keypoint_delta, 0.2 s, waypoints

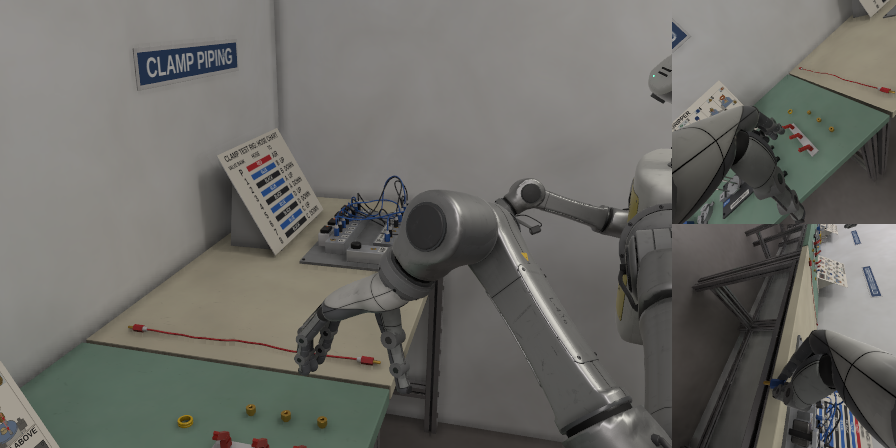R 312 595 1528, -53 72 45, -64 1 -77, 0, tips 17 39 134, 17 61 136, 7 49 68, -11 46 61. L 24 417 679, 0 100 0, 89 0 -45, 104, tips 9 10 133, 25 -112 135, 7 -113 135, -11 -113 131. Base. Camera 1469, 0 32 95, 100 1 0

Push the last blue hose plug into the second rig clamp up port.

R510449525489497492491497490t505538481i508464480m500500500r500501499 L500500500 B500500500
